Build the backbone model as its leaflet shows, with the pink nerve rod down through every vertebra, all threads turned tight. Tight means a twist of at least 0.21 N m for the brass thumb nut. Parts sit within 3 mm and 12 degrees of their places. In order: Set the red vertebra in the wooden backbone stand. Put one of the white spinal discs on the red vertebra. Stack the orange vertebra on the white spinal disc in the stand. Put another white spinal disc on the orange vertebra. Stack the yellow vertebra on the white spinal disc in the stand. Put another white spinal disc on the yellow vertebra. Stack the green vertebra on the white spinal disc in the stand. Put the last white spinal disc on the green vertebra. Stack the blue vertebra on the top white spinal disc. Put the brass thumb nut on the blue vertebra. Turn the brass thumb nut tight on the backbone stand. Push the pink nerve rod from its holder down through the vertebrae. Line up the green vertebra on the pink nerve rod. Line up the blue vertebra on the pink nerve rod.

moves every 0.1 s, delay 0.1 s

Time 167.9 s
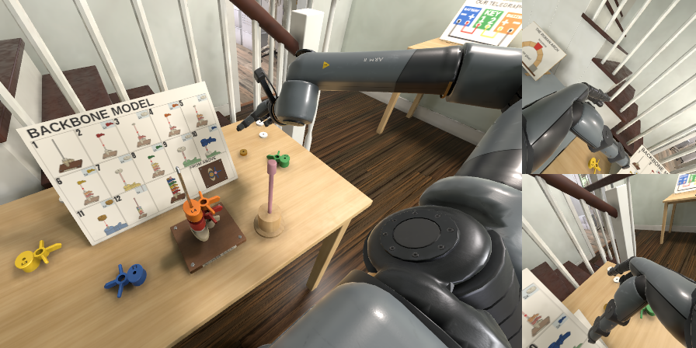C546 R498584388430565532549511586071t517487622i529605624m506544575r487541566e595531313 L362519243522528593597490480096t517513622i529394623m506393625r482393621e401589165 E464545

R500517500e500520499 L500518500e499518500
R500511500e501516498 L500511500e496512500
R500504500
hold
hold
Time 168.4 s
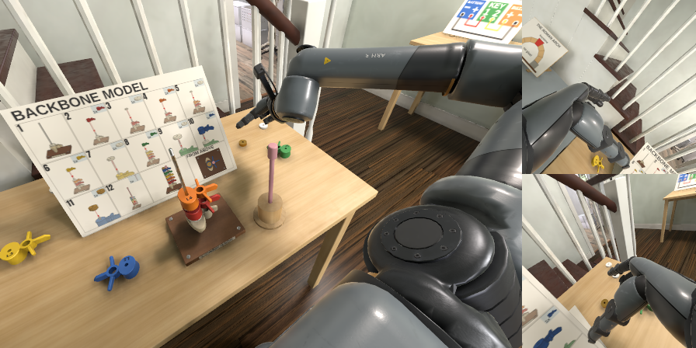C546 R498582388430565532549511586071t517487622i529605624m506544575r487541566e596529312 L362517243522528593597489480096t517513622i529394623m506393625r482393621e400586165 E464545

hold
hold
R500501507499501499500t500505502i500496501
R500502515499502498500t500511502i499490501
R499504526498503496500t500512502i499489501
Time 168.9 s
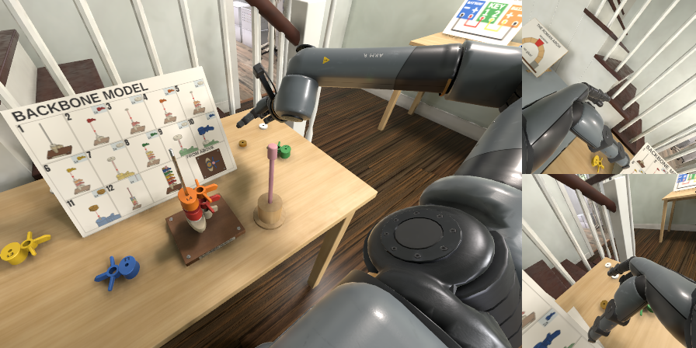C545 R498583391432566532551511585064t517491623i528600625m506544575r487541566e594531314 L362517243522528593597490480096t517513622i529394623m506393625r482393621e400586165 E464545

R500506536497505494500t500511501i499488498
R499508545497506493500t499509496i499489492
R500509550496506492500t499509492i499488488
R502512550496506492500t500510487i499489486
R504516549497505493500t501510486i500496493
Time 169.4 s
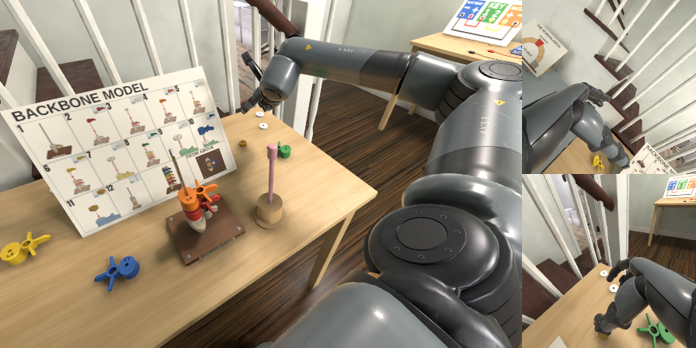C546 R499588415445577532560511579037t517508617i527580614m506544575r487541566e582542328 L362518243522528593597489480096t517513622i529394623m506393625r482393621e400586165 E464545

R507520547498505494500t500504493i500497495
R510524545498505494500t500504495
R514528543498504495500t500501501i500497498
R515529540499503497500t500502499i500499500
R515527534500502498500t500501499
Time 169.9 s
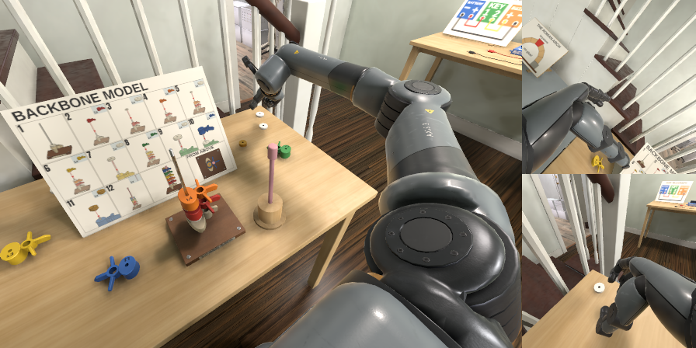C546 R505602440454583531567509574028t517515609i527576609m506544575r487541566e566553336 L362518243522528593597489480096t517513622i529394623m506393625r482393621e400586165 E464545

R513523528500502498500i500501500
R510517520501502498500
R506510512
R504504507501501499500
R502502503
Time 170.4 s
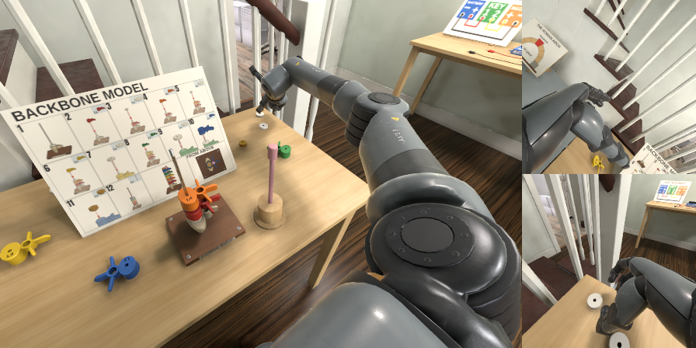C546 R509610449457585531568508572028t517516608i527577609m506544575r487541566e556558338 L362518243522528593597489480096t517513622i529394623m506393625r482393621e400586165 E464545

hold
R500500500500500500500
hold
hold
R496504502
R492509504
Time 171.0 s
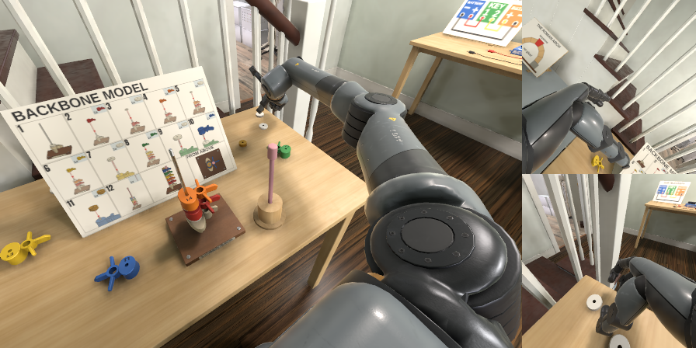C546 R509611450457585531569508572028t517516608i527577609m506544575r487541566e554558339 L362517243522528593597490480096t517513622i529394623m506393625r482393621e400586165 E464545

R488514506
R487516507
R490514506
R494511504
R497509502
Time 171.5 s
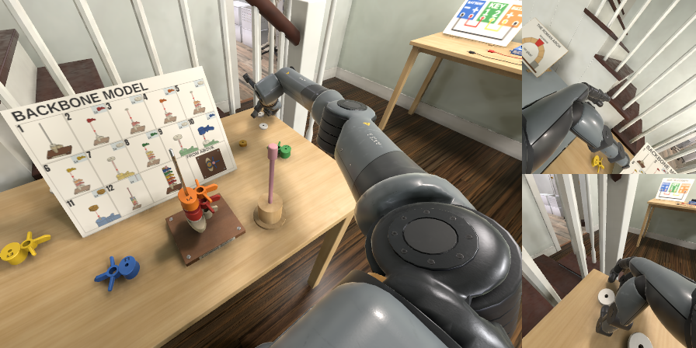C546 R503619453457585531568508572028t517516608i527577609m506544575r487541566e542562339 L362518243522528593597489480096t517513622i529394623m506393625r482393621e400586165 E464545

R498508501
R499505501
R500502500
Rr500500501
hold
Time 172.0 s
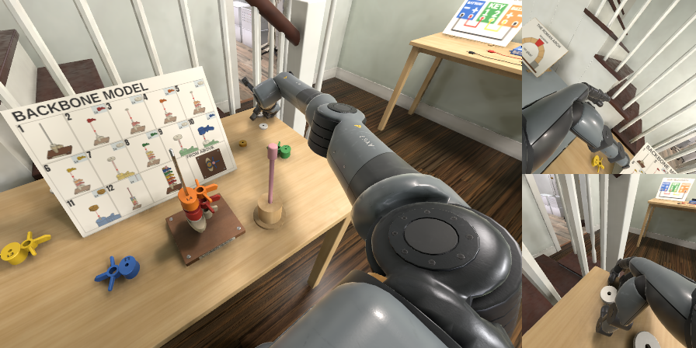C545 R503621453457585531568508572028t517516608i527577609m506544575r487540567e540563339 L362518243522528593597489480096t517513622i529394623m506393625r482393621e400586165 E464545

Rt500503500i500497500
Rt500505500i500495500
hold
Rt500504500i500495500
Ri500495500
Rt500502500i500495500
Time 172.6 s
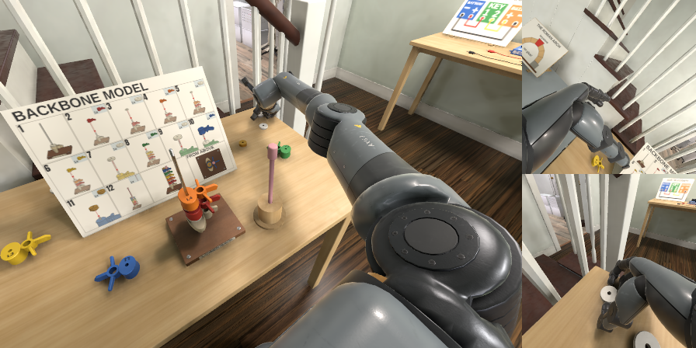C545 R503621453457585531569508572019t518521608i526570609m506544575r487540567e540563339 L362518243522528593597489480096t517513622i529394623m506393625r482393621e400586165 E464545

Rt500502500i500495500
Rt500499500i500499500
Rt500501499i500498499m500500498r500500498
Rt500502499m500500497r500500497
Rt500505499i500496499
Rm500500497r500500497
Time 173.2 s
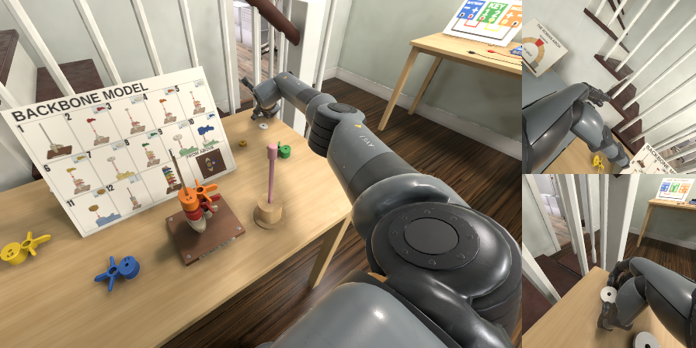C546 R503621453457585531568508572017t517523607i526568609m506544572r487540564e540563339 L362518243522528593597489480096t517513622i529394623m506393625r482393621e400586165 E464545

Rm500500497r500500497
Rm500500497r500500497
Ri500496499m500500497r500500497
R500501500m500500497r500500497
R500496501
R500491501m500500497r500501498
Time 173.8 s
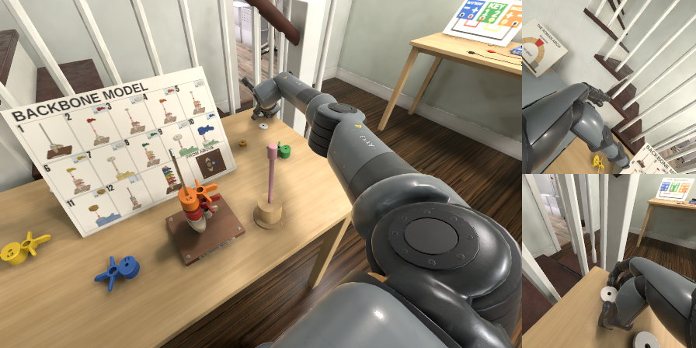C545 R503620453457585531569508572016t517523608i526568609m506544567r487541560e540563339 L362518243522528593597489480096t517513622i529394623m506393625r482393621e400586165 E464545

R500484500t501501500i500497499m500500499
R500478499r500501501
R499473493500498500500m500500502
R498471485500495500500t500501499r500500502
R498472472500492500500m500500502
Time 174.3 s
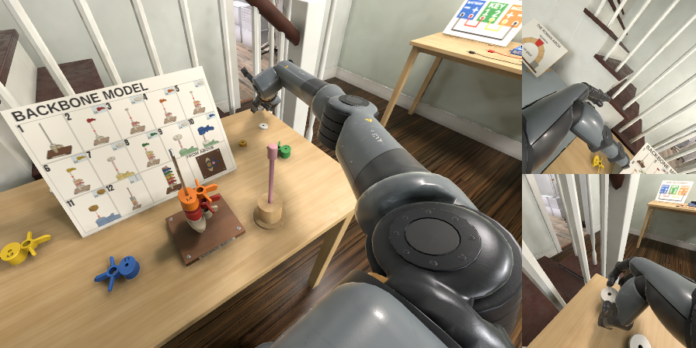C546 R503609451457585531567508574016t518523608i526568609m506544567r487542560e551557339 L362518243522528593597489480096t517513622i529394623m506393625r482393621e400586165 E464545

R496475460499489501500
R495476454499486501500
R495476453499486500500i500496498
R495476453499486500500t500502499m500500499r500500499
R494475453499486500500t500503499i500494498m500500498
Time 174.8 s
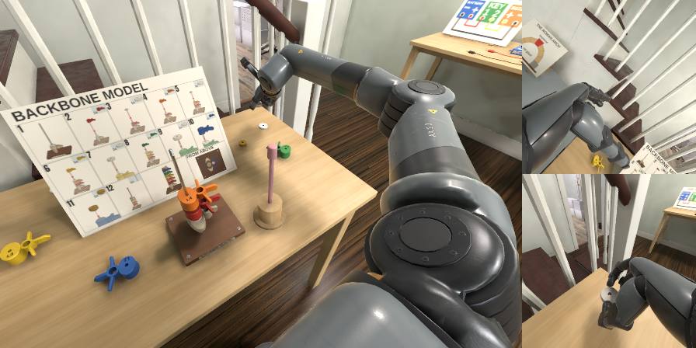C546 R500595428451585521550507587016t518524607i526568609m506544568r487542560e576548332 L362518243522528593597489480096t517513622i529394623m506393625r482393621e400586165 E464545

R494475453499486500500r500500498
R495475454498485500500m500500498
R495475455498485501500r500501499
R495475454499486501500
R494475454499486500500
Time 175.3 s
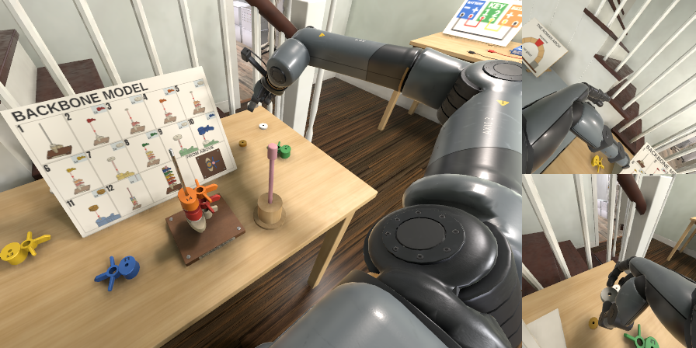C546 R497582402447585507525507596016t517524608i526567609m506544565r487542558e590536321 L362518243522528593597489480096t517513622i529394623m506393625r482393621e400586165 E464545

R493475454499486500500
R492476454499485500500
R491477454499484501500
R488477455500484501500
R485479455500484500500
